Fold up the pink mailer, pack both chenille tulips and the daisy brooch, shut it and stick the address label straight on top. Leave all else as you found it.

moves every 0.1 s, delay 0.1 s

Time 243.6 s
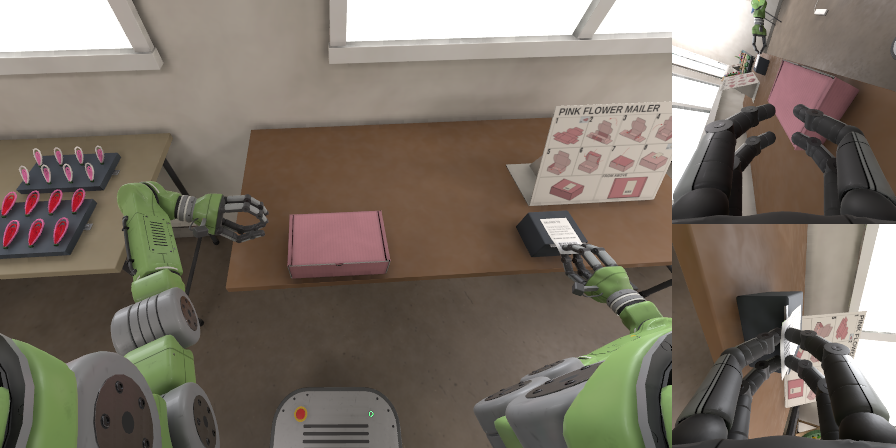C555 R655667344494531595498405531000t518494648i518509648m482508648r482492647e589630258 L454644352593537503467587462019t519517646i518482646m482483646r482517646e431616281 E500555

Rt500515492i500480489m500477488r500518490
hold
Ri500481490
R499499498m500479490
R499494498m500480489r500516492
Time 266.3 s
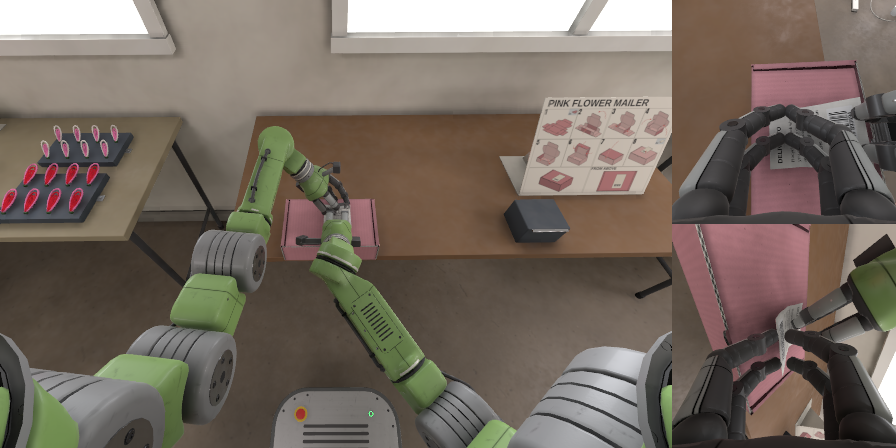C555 R501658358502563578501422563005t519487644i518509643m482510643r482489643e546632249 L503662379560580496493500400000t518508646i518495646m482495645r482508645e457606305 E500555

Rt500474499i500517502m500517502r500471500
Rt500481498i500510500r500478498
Rt500494500i500505500m500505500
Rt500500501r500495500
R500501499t500506502r500504501
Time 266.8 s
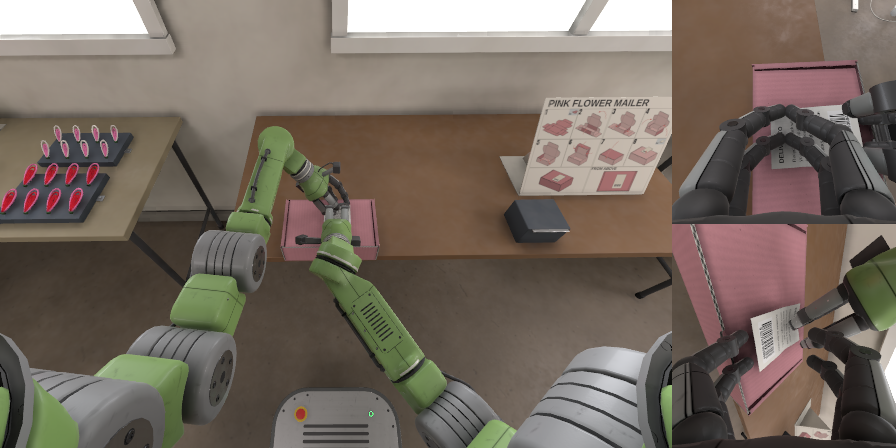C555 R501657358502562578501422562066t518453645i518535646m482535647r482454645e546632249 L503662379560580496493500400000t518508646i518495646m482495645r482508645e457606305 E500555

Rt500507501r500506501
Rt500506501r500506501
R501499499t500505500r500506501
Ri500496500m500496500r500505501
R500499499t500517497i500476495m500475495r500525496
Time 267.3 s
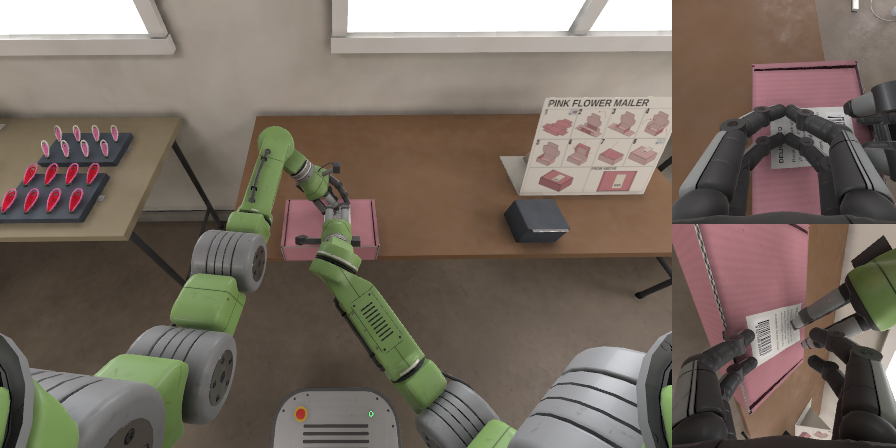C555 R501657358502563578501422563060t518461647i518536646m482537646r482459646e546632249 L503662379560580496493500400000t518508646i518495646m482495645r482508645e457606305 E500555

Rt500501500i500501500m500501500r500502500
R500499500m500506501
R500498499
hold
Rm500502500
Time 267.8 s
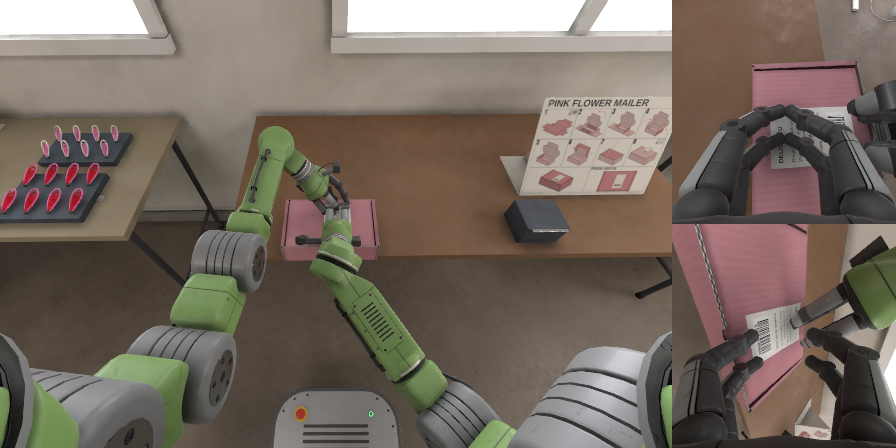C555 R501656358502563578501422563053t518464646i518533646m482533646r482466646e546631249 L503662379560580496493500400000t518508646i518495646m482495645r482508645e457606305 E500555

R500499500
hold
hold
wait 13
R499500500
hold
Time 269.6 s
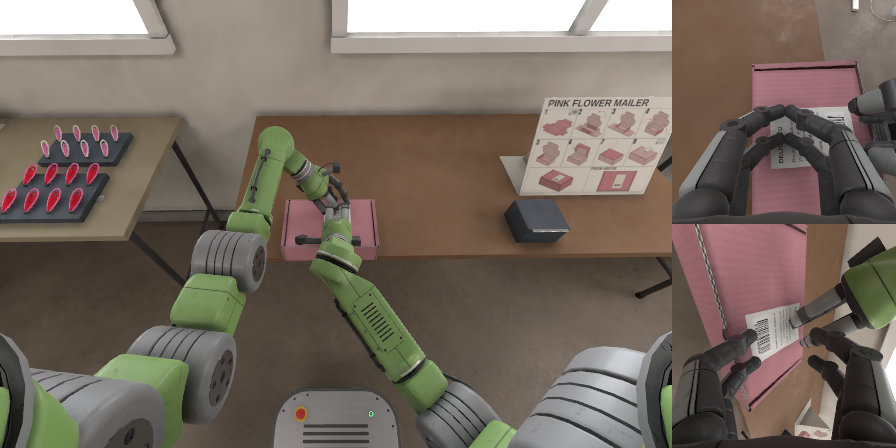C555 R501656357502563578501422563058t518463646i518537646m482537647r482463647e546631249 L503662379560580496493500400000t518508646i518495646m482495645r482508645e457606305 E500555

hold
hold
R502491490500499500500 L500497497
R506483482500497500500 L500489497500500501500
R520479484 L500486498501500508500
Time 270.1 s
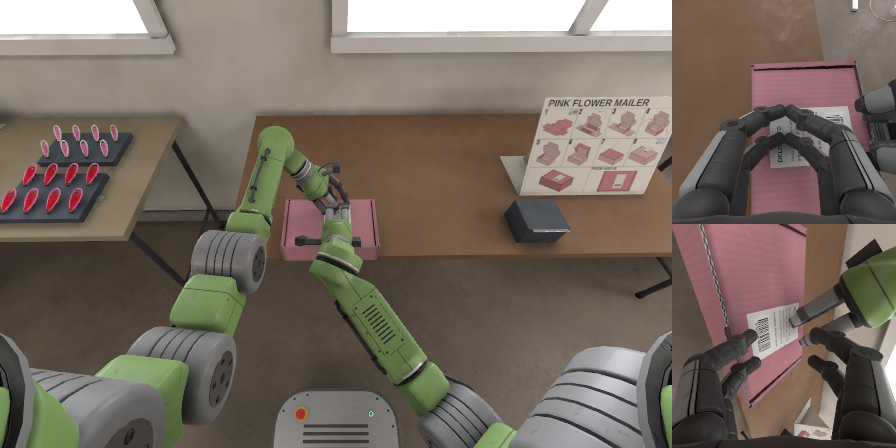C555 R501654355501563578500422563058t518463646i518537646m482537647r482463647e546631247 L503661378560580495493500400000t518508646i518495646m482494645r482508645e458606305 E500555

R535479494499498500500 L499489498501500516500e512494502
R545480503497499500500e505499493 L500495498502500523500e519492503
R548483510496500500500e499496499 L500500500502500526500e523490504
R549484517493501500500e495491510 L499502500502500528500e515493503
R549484521491501499500 L498502501502500527500
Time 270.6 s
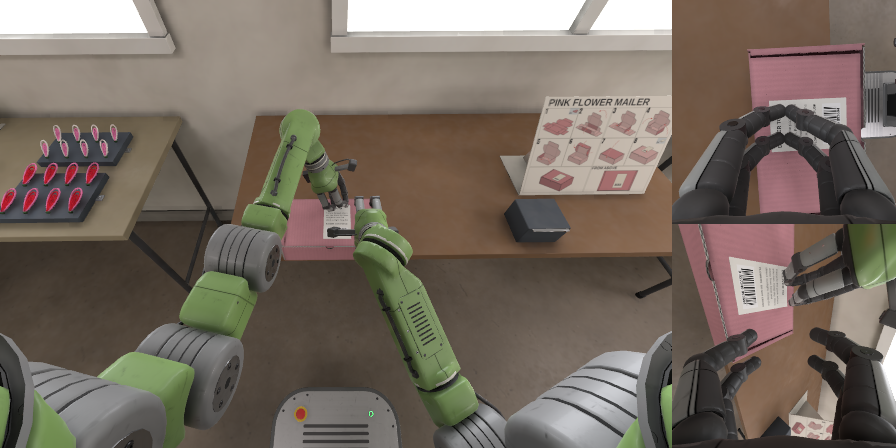C555 R520644355498567575499425567058t518463646i518537646m482537647r482463647e550629242 L502658379530595498493500400000t518508646i518495646m482494645r482508646e464603305 E500555

R549483523490500499500 L499505500502500523500
R548483523489500499500 L500508500502500518500
R548482523489501500500 L499513498501500510500
R545483521489501500500 L499513498
R529489513493500499500 L499509499
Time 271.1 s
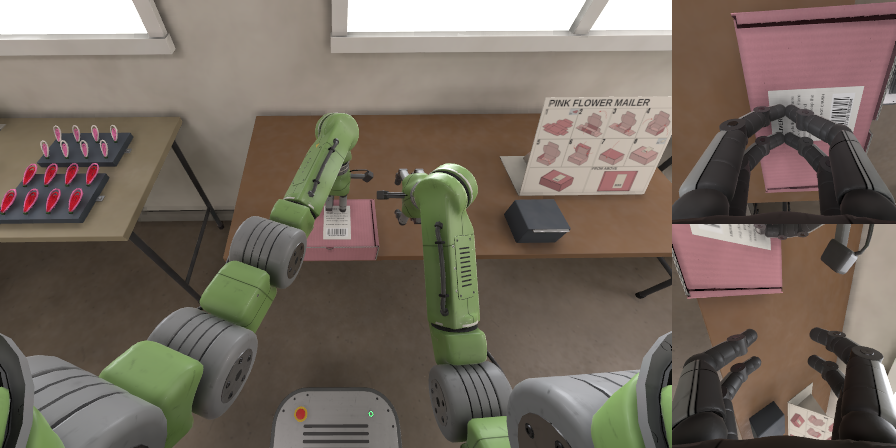C555 R545637367499579561499439579058t518463646i518537646m482537647r482463647e548622257 L500663379500600500493500400000t518508646i518495646m482494645r482507646e473600306 E500555

R511495504 L499502499
L499493498t500497499
L499486495t500485493i500519489m500519490r500481490
L500487487t500474484i500535474m500534476r500465476
L500494477t500468478i500542464m500540467r500459467
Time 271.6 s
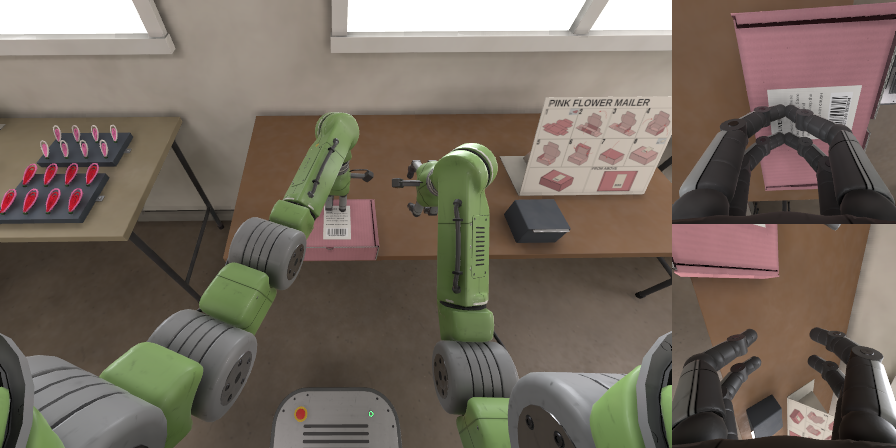C555 R551635369499582557498443582058t518463646i518537646m482537647r482463647e550619264 L501661378500600500493501400000t518506645i518496646m482495645r482506645e474600305 E500555

L500502475
L500506479i500542465m500539468
L499511488
L499512495t500473481i500539469m500536472r500464472
L499509499t500479486i500532477m500528480r500471479
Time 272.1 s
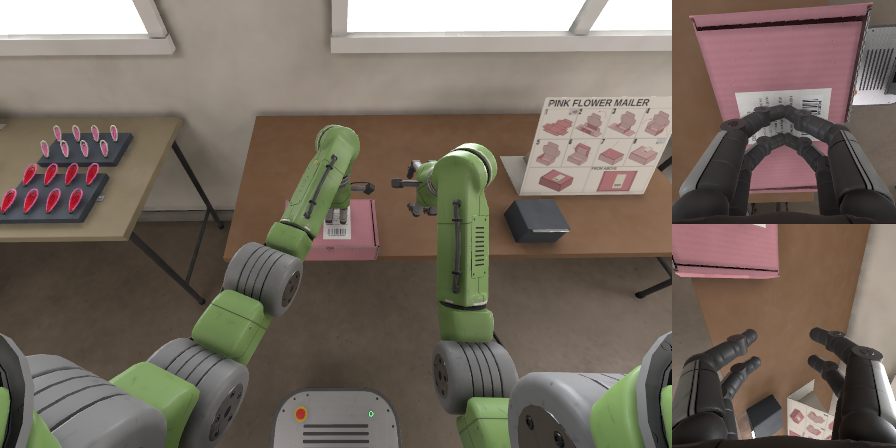C555 R551635369499582558498442582058t518463646i518537646m482537647r482463647e550619264 L501663369500600501493501400000t518505645i518496645m482496644r482505644e472606297 E500555

L500502499t500485491i500524485m500520487r500479487
L500492498t500492495i500514492m500511493r500489493
L500485496t500499499i500504498m500501499r500499499
L499486487t500502500i500499500m500497501r500503500
L499494477m500497501
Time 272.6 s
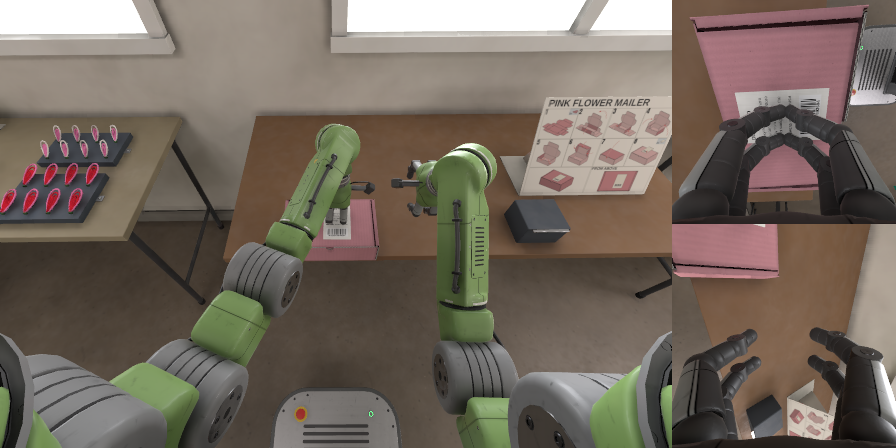C555 R551635369499582557498443582058t518463646i518537646m482537647r482463647e550619264 L501662368500600500493500400000t518507645i518496645m482495644r482506644e472606296 E500555

L499502475
L500506480t500494497i500508496m500507497r500492497
L500511488t500482489i500525483m500525484r500475485
L500512496t500472480i500538468m500538470r500462471
L500509499t500478485i500531476m500531477r500469478
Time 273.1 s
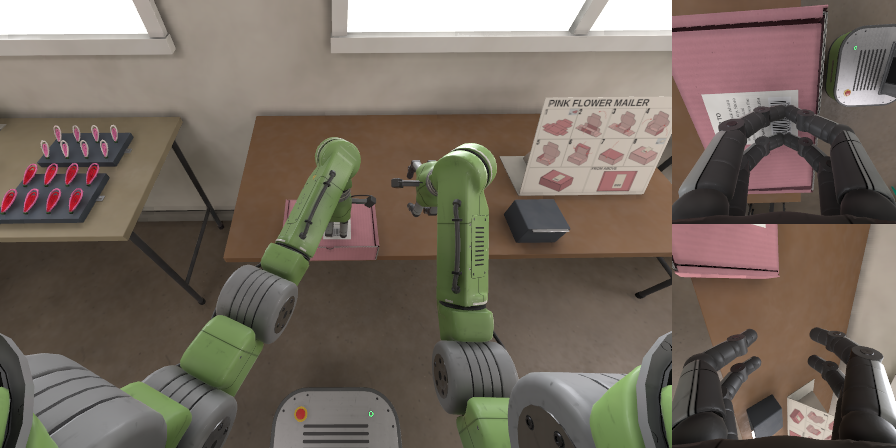C555 R551635369499582558498442582058t518463646i518537646m482537647r482463647e550619264 L501664359500600500493500400000t518506644i518496644m482495643r482505643e470609289 E500555

Lt500485490i500523484m500522485r500478486
Lt500492495i500514492m500513493r500487493
Lt500499499i500504498m500504498r500497498
L499499499t500505501i500496502m500495502r500505502
Li500495502r500505502
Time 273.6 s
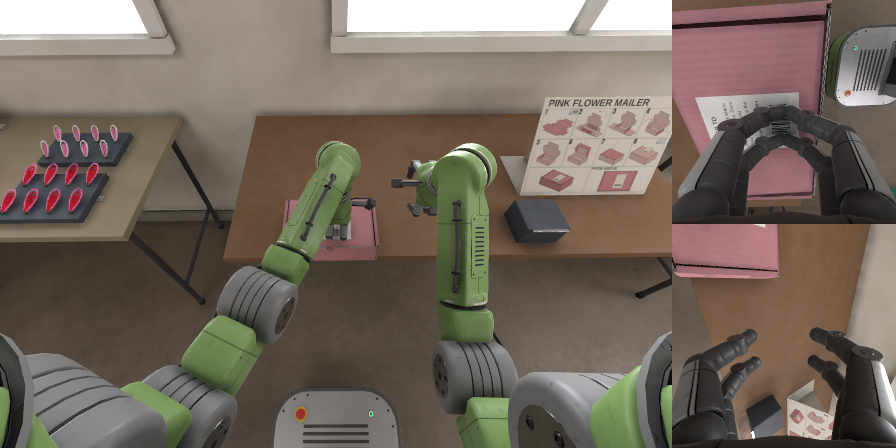C555 R551635369499582558498442582058t518463646i518537646m482537647r482463647e550619264 L501665359500600500493500400000t518508643i518496644m482495643r482506643e470610288 E500555

Li500496502
Lt500488495i500515492m500515492r500485492
Lt500475486i500532477m500532478r500467478
R499499499 Lt500471480i500538467m500538469r500462469
Lt500478486i500530477m500529479r500470479
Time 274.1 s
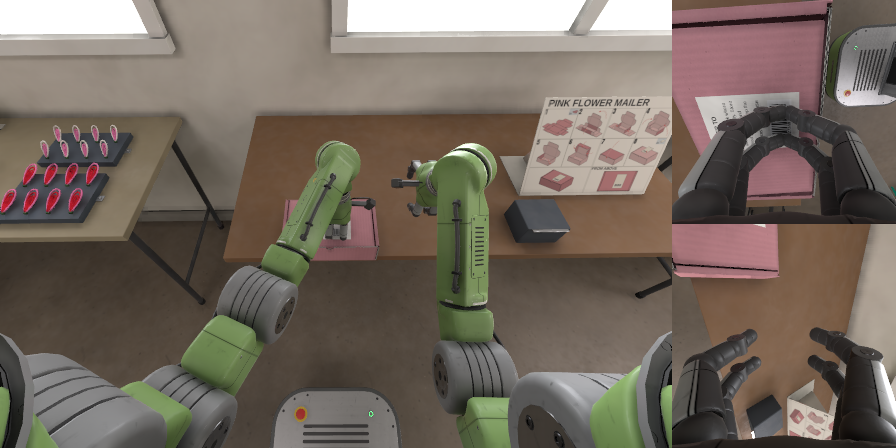C555 R551635369499582557498443582058t518463646i518537646m482537647r482463647e550619264 L501665359500600500493500400000t518506642i518497643m482496642r482505642e470610288 E500555

Lt500485491i500522485m500521486r500479486
Lt500492495i500514492m500512493r500488493
Lt500499499i500504498m500503498r500497498
Lt500505502i500495503m500494503r500506503
Lm500494503
Li500496502r500505502
Lt500493497i500508496m500508496r500492496
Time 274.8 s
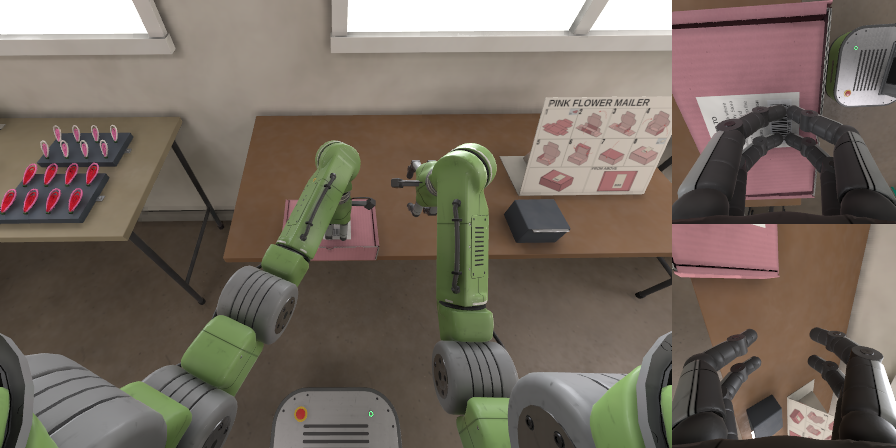C555 R550635369499582557498443582058t518463646i518537646m482537647r482463647e550619264 L501665359500600500493500400000t518511644i518494644m482491644r482510644e470610288 E500555

L499494499t500480489i500526482m500527483r500473483
L499481499t500470480i500539467m500539469r500460469
L492471499500500499500t500481488i500527479m500528480r500471480
L480469499500500497500t500514504i500489505m500487505r500513505
L466472499499500494500t500515504i500488505m500486505r500514505
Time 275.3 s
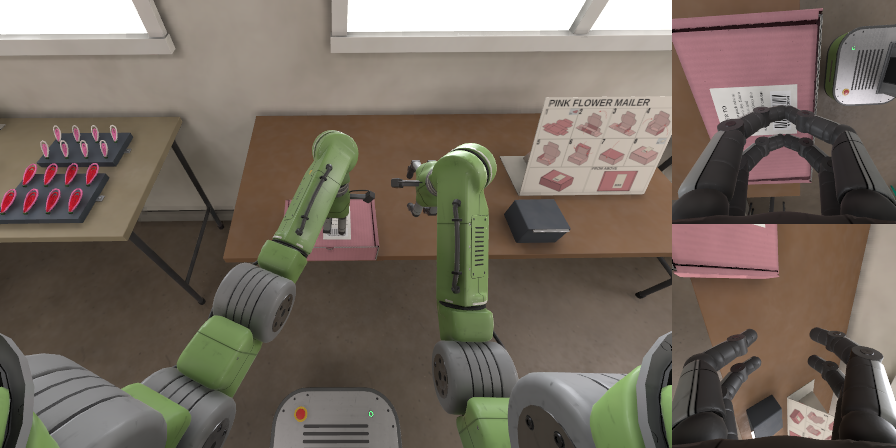C555 R550635369499582557499443582058t518463646i518537646m482537647r482463647e549619264 L499657359501600500493500400000t518506642i518496643m482496641r482505641e469607288 E500555

L455474499499500492500i500485505m500485505r500514505
L449476499499500491500t500509501i500485502m500487502r500512502
L448478499499500490500t500504501m500492501r500507501
L448478499498500490500t500506500i500490499m500492500r500508500
L448478498498500491500i500494499r500505500
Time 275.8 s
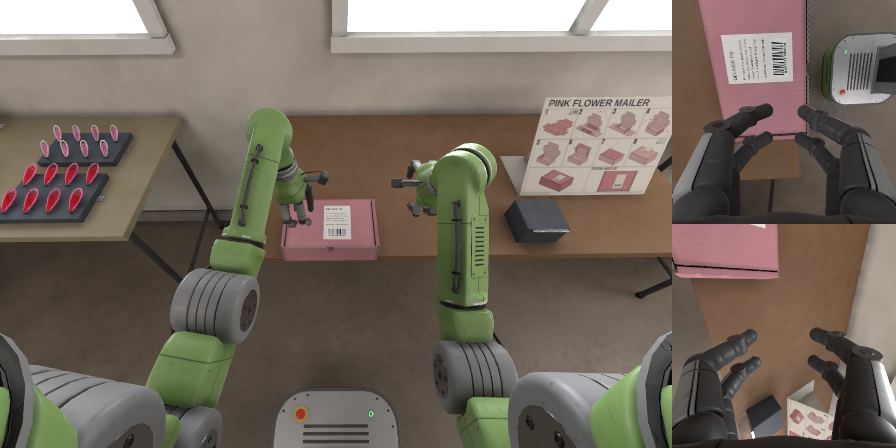C555 R551635369499582557498443582058t518463646i518537646m482537647r482463647e550619264 L476645359517599500493501400028t518523646i518479647m482478646r482522646e458603285 E500555

L449477498499500491500t500507500i500492500m500493500r500507500
L449478498499500491500t500504500i500495500r500504500
L460483499499500493500i500497500m500497500
L479491499
L495497499t500500501
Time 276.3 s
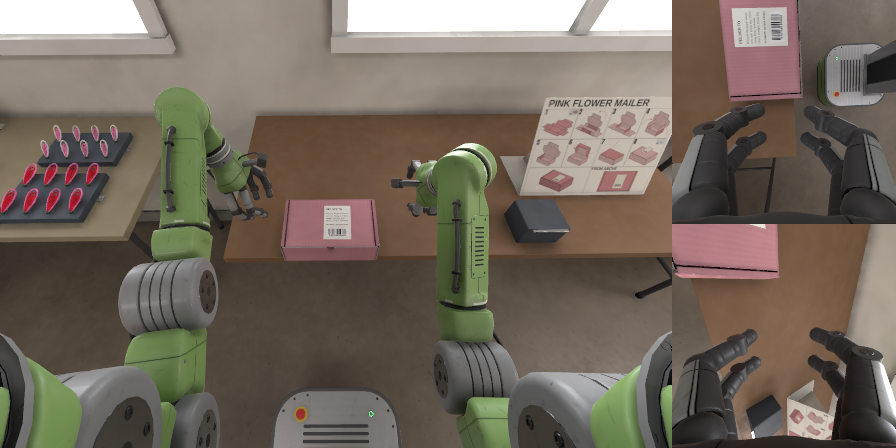C555 R551635369499582558498442582058t518463646i518537646m482537647r482463647e550619264 L453635359531595498493500400043t518529646i518471647m482471646r482529647e445595286 E500555

Lt500499501i500501500m500501500
Lr500499500
hold
L502501499t500497500i500502500m500502500r500497500
L513505499500500502500t500495499i500506499m500506499r500494499e506508500
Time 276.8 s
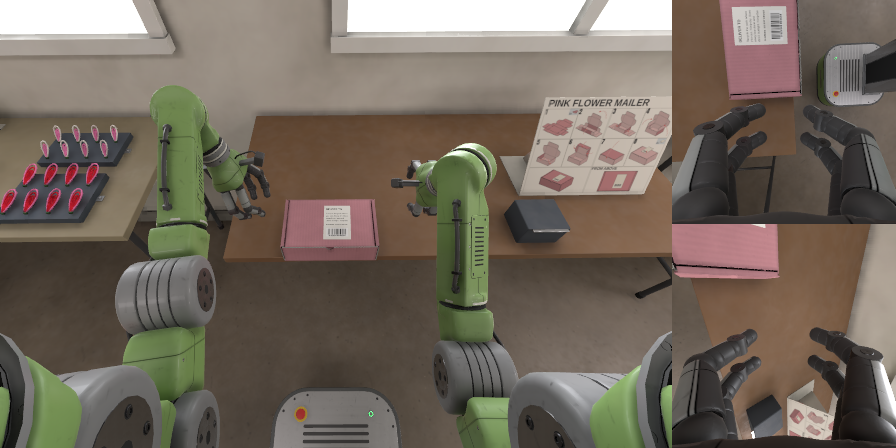C555 R550635369499582557498443582058t518463646i518537646m482537647r482463647e550619264 L453635359531595498493500400041t518528647i518472647m482472646r482528647e444594286 E500555

L525510499501501505500t500486495i500520494m500520494r500481494
L532512499501501506500t500496500i500504500m500503500r500496500
L533512500501500506500t500496499i500506499m500506499r500494499
L533514499500500506500t500488496i500516494m500516494r500483494
L532513499501500506500t500499502i500501502m500501502r500499502
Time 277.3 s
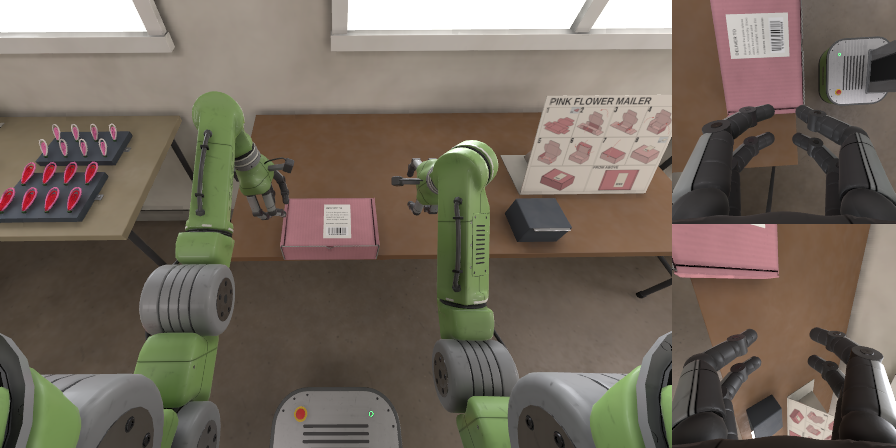C555 R550633369499582558498442582058t518463646i518537646m482537647r482463647e550618265 L466639359523597498493500400022t518519645i518482645m482482645r482518645e450597285 E500555

L531512499501500505500t500500503m500498503
L531513499501500505500t500501502i500500502m500500502r500500502
L532513499501500506500t500500501i500499502m500498502r500501502
L532513499501500506500t500495498i500507498m500506498r500493498
L532513499501500506500t500485494i500520491m500520491r500480491
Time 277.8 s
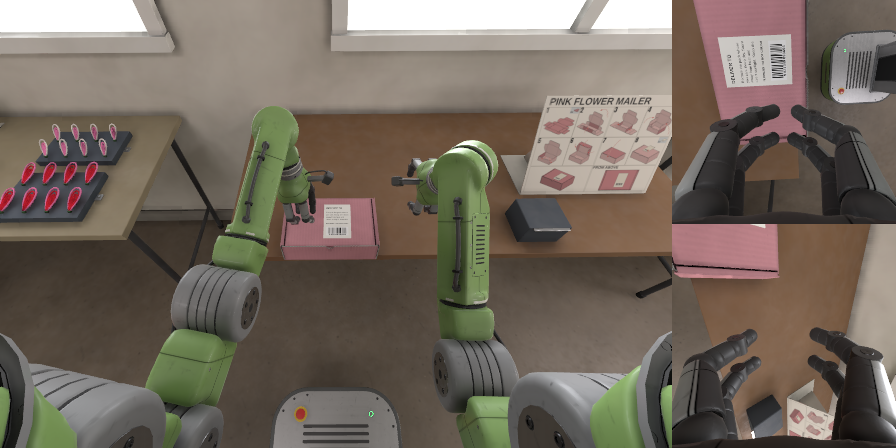C555 R550634369499582557498443582058t518463646i518537646m482537647r482463647e550618265 L482646359512599499492500400012t518515646i518487646m482487646r482512646e459601286 E500555

L531513499501500505500t500496501i500503501m500503501r500497501
L532514499501500505500t500500502i500499503m500499503r500501503
L530515499501500505500t500500503i500498504m500499503r500501503
L524518499501500504500t500496501i500503501m500503501r500497501
L516522499501500503500t500495500m500505500r500496500
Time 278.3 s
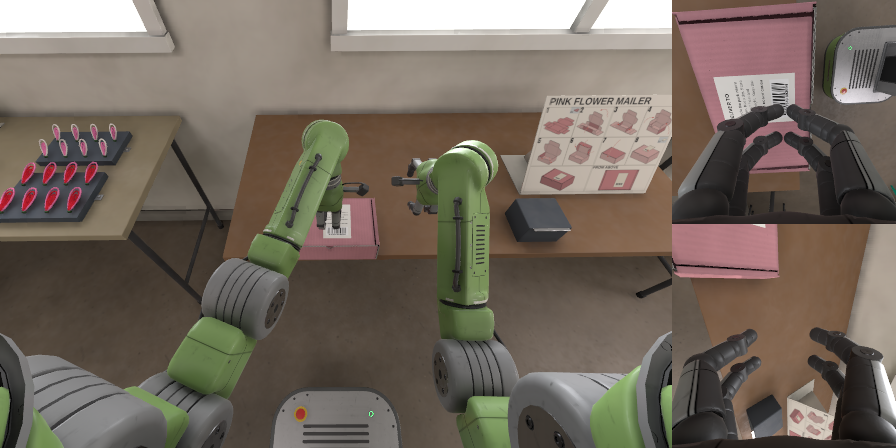C555 R550634369499582557498443582058t518463646i518537646m482537647r482463647e550618265 L498654359502600500492500400001t518509647i518492647m482491647r482508647e468602288 E500555

L507522499t500495498i500507497m500507497r500493497
L502520499t500484492i500523488m500523488r500477488
L499516499t500489494i500516492m500515492r500484492
L499511499t500496499i500506498m500505498r500494498
L499507498t500491496i500513494m500513494r500487494
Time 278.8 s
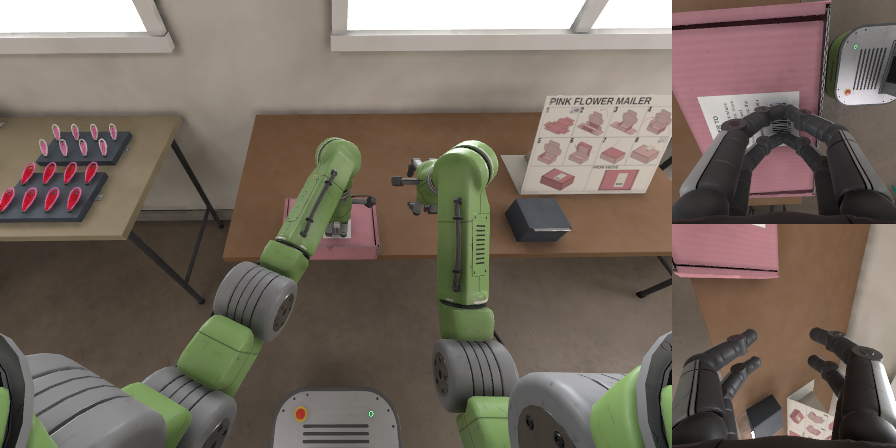C555 R550633369499582558498442582058t518463646i518537646m482537647r482463647e550618265 L501663359500600500492500400000t518506646i518495646m482494646r482505646e470607288 E500555

Lt500479488i500530481m500530482r500470481e500510502
Lt500468477i500543464m500543465r500457464e500510502
Lt500467476i500544462m500544463r500456462
Lt500468477i500544463m500543464r500456463
hold
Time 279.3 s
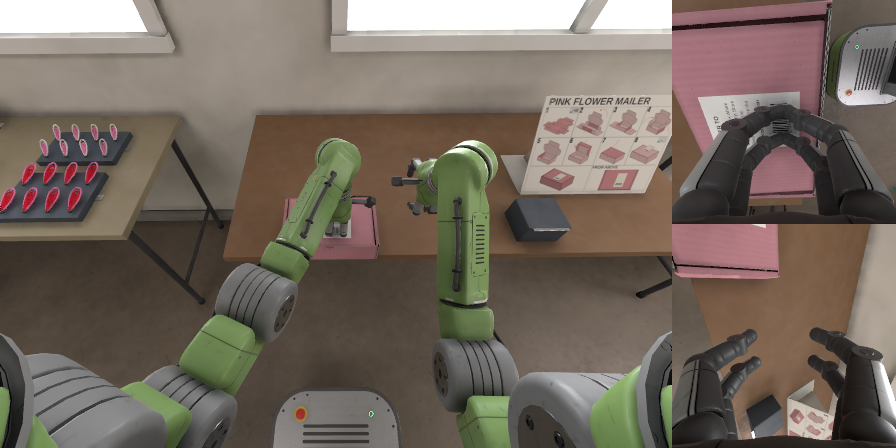C555 R550634369499582558498442582058t518463646i518537646m482537647r482463647e550618265 L501663360500600501492501400000t518505646i518496646m482495645r482504646e470608289 E500555

Re500494497 L499505498
L499497498
L499489500
L499486511
L499489522
L499500523
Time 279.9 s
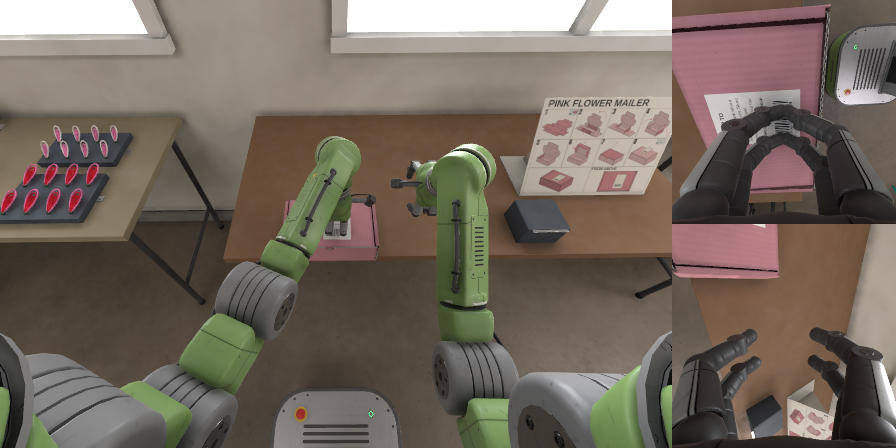C555 R550635369499582557499443582058t518463646i518537646m482537647r482463647e550618264 L501662361500600500492500400000t518505646i518496646m482495646r482504646e470607290 E500555

L499507518
L499511509
L499510503
R499499498 L499507499t500474482i500538471m500537472r500463471
L499504498t500473481i500539470m500538471r500461470
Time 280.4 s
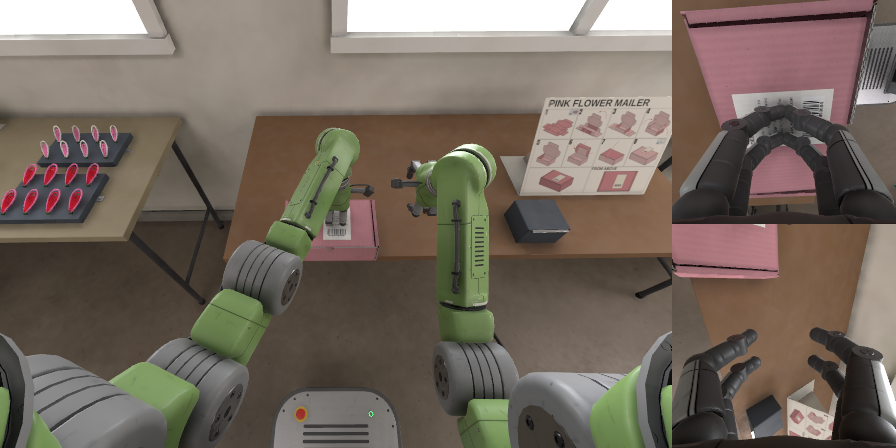C555 R550635369499582557498443582058t518463646i518537646m482537647r482463647e550618263 L501665369500600500492500400000t518505646i518496646m482495645r482504646e472605297 E500555

L499496498t500468477i500544463m500543464r500457463
L499488501
L500486512
L499491522
L499501522
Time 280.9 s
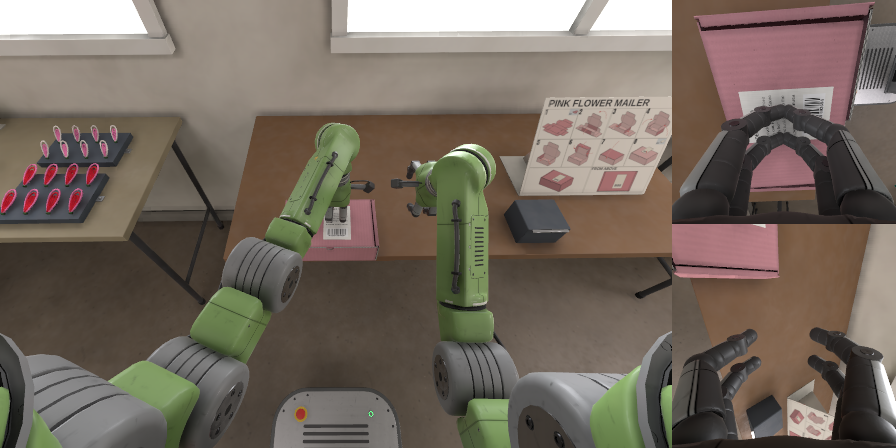C555 R550635369499582557498443582058t518463646i518537646m482537647r482463647e550618264 L501662371500600500492500400000t518505645i518496646m482495646r482504646e472602298 E500555

L499508517
L500512508
L499510503t500474482i500538471m500537472r500463471
L499506499t500480488i500530480m500529481r500470480
L499505498t500471479i500541466m500540467r500459466
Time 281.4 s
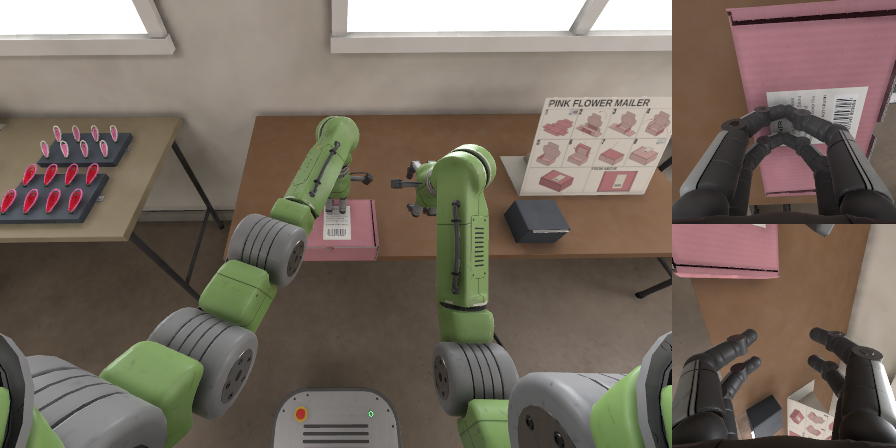C555 R550635369499582557498443582058t518463646i518537646m482537647r482463647e549618263 L500664378500600500492500400000t518505646i518496646m482495645r482504646e474599306 E500555

Lt500469477i500543463m500542464r500457463
hold
Lr500457464
Lt500468478m500543465
L499503498
L499492498
L497479498t500469478i500543464m500542465
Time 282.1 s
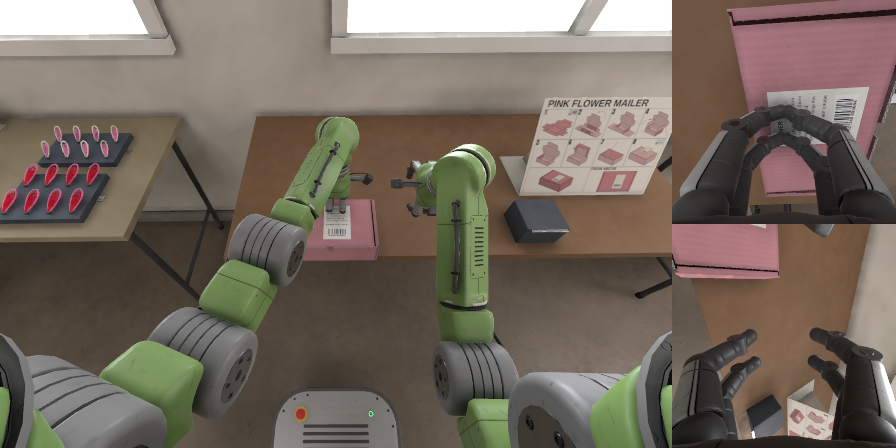C555 R550635369499582558498442582058t518463646i518537646m482537647r482463647e550619264 L501665379500600501492501400000t518505645i518496646m482495645r482504646e474599306 E500555

L487468497500500498500t500476485i500534476m500534476r500466476
L475467493499500495500t500491496i500514493m500514493r500486493
L461471490499500493500t500508500i500492500m500492500r500508500e474501490
Re500500501 L452475489499500491500t500504501i500495501m500495501r500505501e469503489
L447478488498500491500t500509501i500490501m500491501r500509501
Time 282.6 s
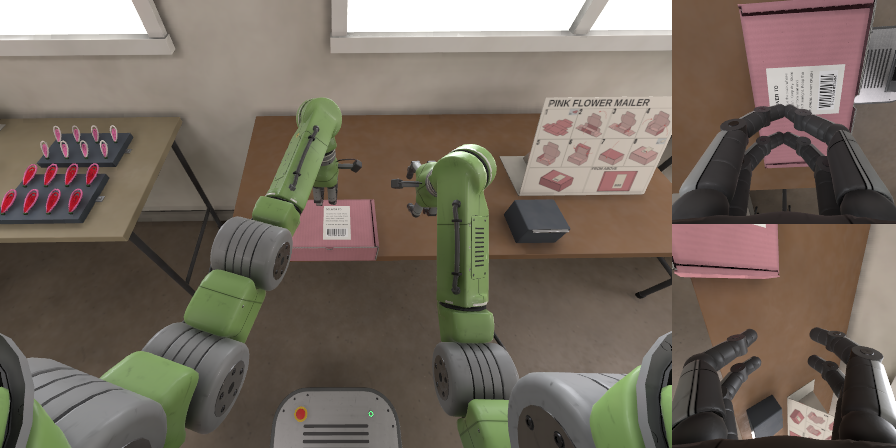C555 R550635369499582557499443582058t518463646i518537646m482537647r482463647e549619263 L492651377506600500492501400000t518507646i518495646m482494646r482506646e467597302 E500555

L447478488498500490500t500504501i500495501m500495501r500505501
L447479488498500491500t500508500i500491500m500492500r500509500
L447478488498500491500t500501500i500498500m500498500r500502500
L447477488498501490500t500506500i500493500m500493500r500507500
L451479489499501491500t500510500i500490500m500490500r500510500
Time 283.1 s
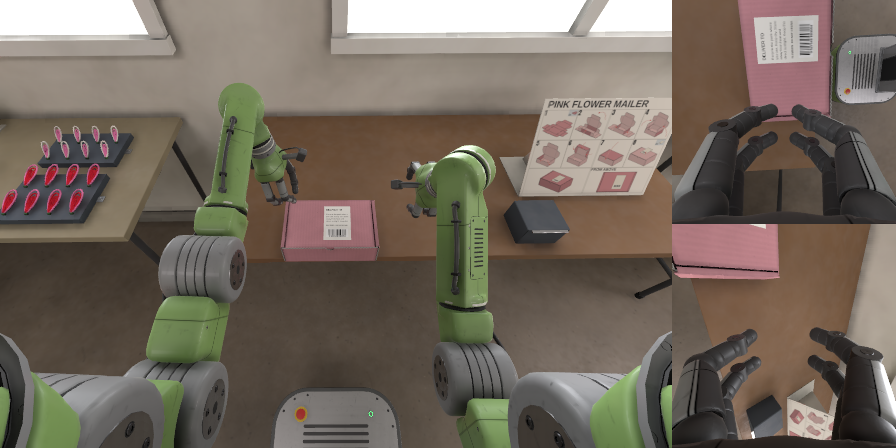C555 R550636369499582557498443582058t518463646i518537646m482537647r482463647e550619264 L466641371522597499493501400016t518516647i518484646m482484646r482516647e451596296 E500555

L468487493499500494500t500512500i500488500m500488500r500512500
L488495496
hold
L501499499
hold
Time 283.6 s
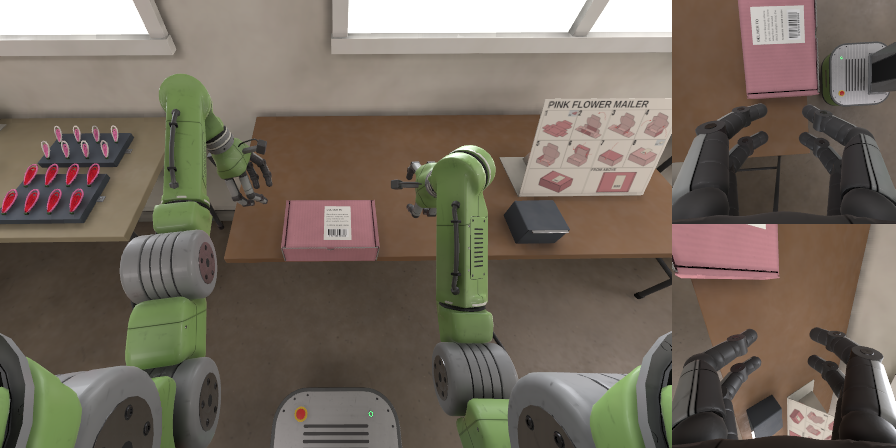C555 R551636369499582557498443582058t518463646i518537646m482537647r482463647e550619264 L453635368531595498492500400040t518528647i518473647m482473646r482527647e444591295 E500555

hold
hold
hold
hold
hold
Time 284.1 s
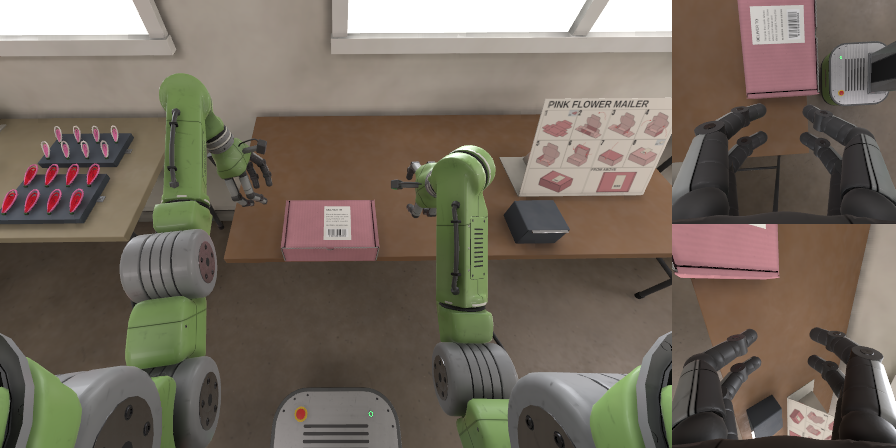C555 R550636369499582558498442582058t518463646i518537646m482537647r482463647e550619264 L453635368531595498492500400040t518528647i518472647m482472646r482528647e444591295 E500555

hold
hold
hold
hold
hold
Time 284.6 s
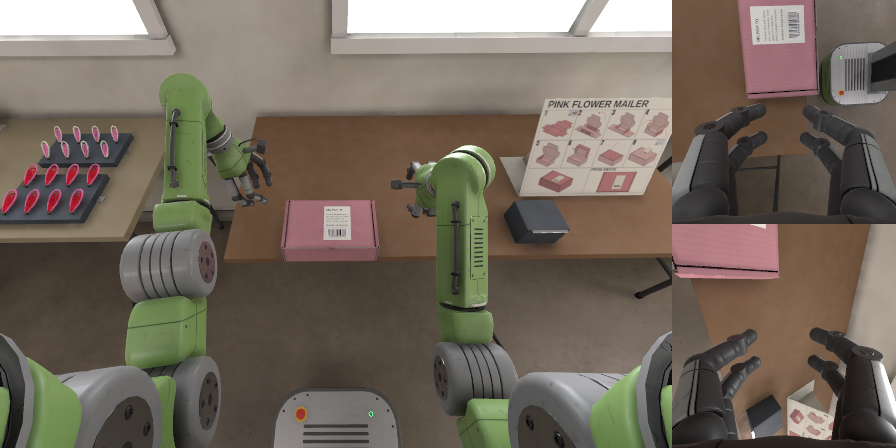C555 R550636369499582557498443582058t518463646i518537646m482537647r482463647e550619264 L453635368531595498492500400040t518528647i518472647m482472646r482528647e444591295 E500555

hold
hold
hold
hold
hold
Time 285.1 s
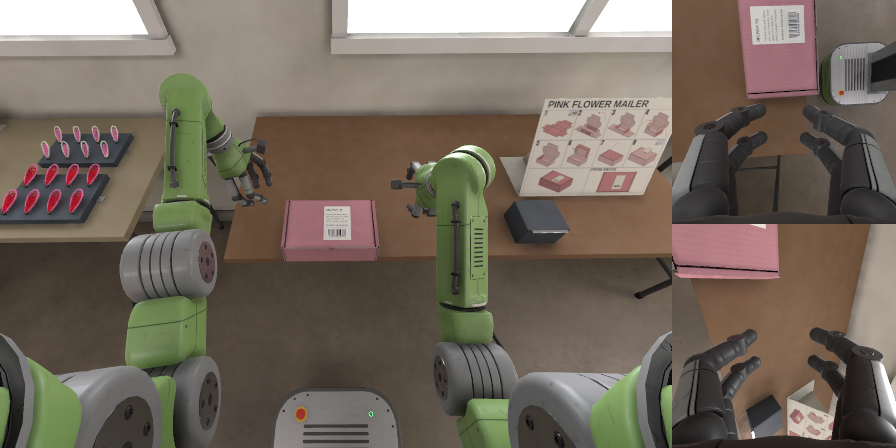C555 R550636369499582557498443582058t518463646i518537646m482537647r482463647e550619264 L453635368531595498492500400040t518528647i518472647m482472646r482528647e444591295 E500555

done
